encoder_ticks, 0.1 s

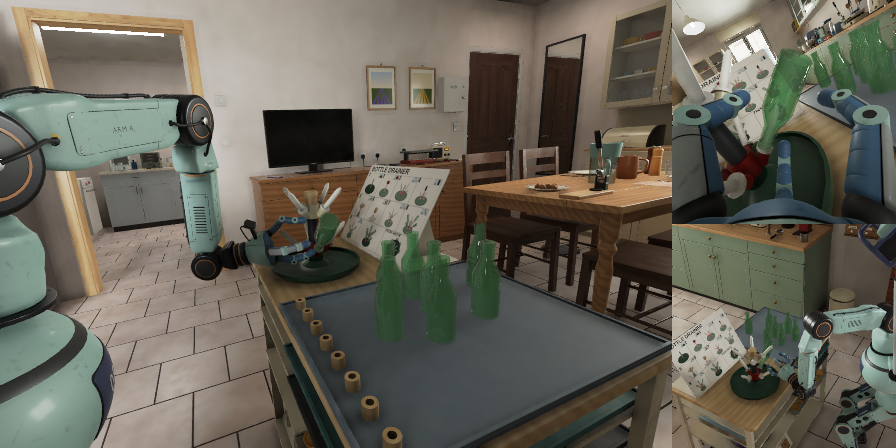R joints -39 67 101 -108 104 -38, 493 150 117, 80 -57 16, -19 -51 -84, 84, tips 0 -51 147, 43 25 147, -43 25 147. Torso joints 231. Base. Camera 70 -529 344, 59 77 -23, 78 -62 -6
1609,2812,3192,819,3229,1617,84,0,-51,147,43,25,147,-43,25,147,231,0,0,2048

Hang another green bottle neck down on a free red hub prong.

1589,2745,3282,826,3157,1631,85,0,-50,147,44,25,147,-44,26,147,232,0,0,2048
